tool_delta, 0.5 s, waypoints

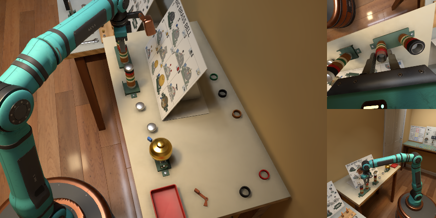R -176 854 943, 0 100 0, -18 0 98, 33. Camera 959, 0 81 58, 100 0 0

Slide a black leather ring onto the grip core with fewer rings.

R500500498500500500517
